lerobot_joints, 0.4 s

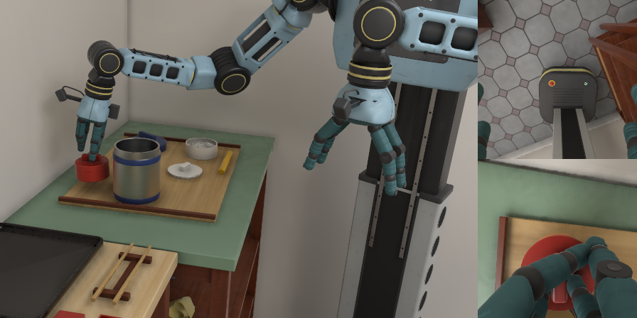R joints 7 37 24 80 25 -91 118, 420 -591 968, 13 -17 -98, -81 -59 0, 0, tips 18 19 126, 19 32 141, -19 15 140, -19 -11 140. L joints 84 30 -83 97 -95 95 -24, 473 83 1132, 0 0 -100, 0 -100 0, 112, tips 19 66 131, 19 -66 131, -19 -66 131, -19 66 131. Torso joints 865. Base. Camera 1209 368 1435, -77 -52 -36, -58 81 7
{"right_j1.pos": 6.9, "right_j2.pos": 37.1, "right_j3.pos": 23.5, "right_j4.pos": 80.1, "right_j5.pos": 25.1, "right_j6.pos": -90.8, "right_j7.pos": 118.3, "right_grip.pos": 0, "right_thumb_x.pos": 18.2, "right_thumb_y.pos": 19.1, "right_thumb_z.pos": 125.9, "right_index_x.pos": 18.6, "right_index_y.pos": 31.6, "right_index_z.pos": 141.2, "right_middle_x.pos": -18.6, "right_middle_y.pos": 15.1, "right_middle_z.pos": 140.1, "right_ring_x.pos": -18.6, "right_ring_y.pos": -11.3, "right_ring_z.pos": 140.0, "left_j1.pos": 83.9, "left_j2.pos": 30.2, "left_j3.pos": -82.7, "left_j4.pos": 96.6, "left_j5.pos": -94.8, "left_j6.pos": 94.8, "left_j7.pos": -24.2, "left_grip.pos": 100, "left_thumb_x.pos": 18.6, "left_thumb_y.pos": 66.1, "left_thumb_z.pos": 131.0, "left_index_x.pos": 18.6, "left_index_y.pos": -66.2, "left_index_z.pos": 131.0, "left_middle_x.pos": -18.6, "left_middle_y.pos": -66.2, "left_middle_z.pos": 131.0, "left_ring_x.pos": -18.6, "left_ring_y.pos": 66.2, "left_ring_z.pos": 131.0, "t1.pos": 865.0, "forward.pos": 0.0, "left.pos": 0.0, "turn_left.pos": 0.0}

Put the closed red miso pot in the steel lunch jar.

{"right_j1.pos": 5.9, "right_j2.pos": 46.1, "right_j3.pos": 26.9, "right_j4.pos": 89.4, "right_j5.pos": 40.9, "right_j6.pos": -101.2, "right_j7.pos": 94.0, "right_grip.pos": 0, "right_thumb_x.pos": 18.2, "right_thumb_y.pos": 28.1, "right_thumb_z.pos": 117.9, "right_index_x.pos": 18.6, "right_index_y.pos": 25.2, "right_index_z.pos": 139.2, "right_middle_x.pos": -18.6, "right_middle_y.pos": 3.6, "right_middle_z.pos": 137.4, "right_ring_x.pos": -18.6, "right_ring_y.pos": -2.9, "right_ring_z.pos": 138.1, "left_j1.pos": 83.9, "left_j2.pos": 30.2, "left_j3.pos": -82.8, "left_j4.pos": 96.6, "left_j5.pos": -94.8, "left_j6.pos": 94.7, "left_j7.pos": -24.2, "left_grip.pos": 100, "left_thumb_x.pos": 18.6, "left_thumb_y.pos": 66.1, "left_thumb_z.pos": 131.0, "left_index_x.pos": 18.6, "left_index_y.pos": -66.2, "left_index_z.pos": 131.0, "left_middle_x.pos": -18.6, "left_middle_y.pos": -66.2, "left_middle_z.pos": 131.0, "left_ring_x.pos": -18.6, "left_ring_y.pos": 66.2, "left_ring_z.pos": 131.0, "t1.pos": 865.8, "forward.pos": 0.0, "left.pos": 0.0, "turn_left.pos": 0.0}
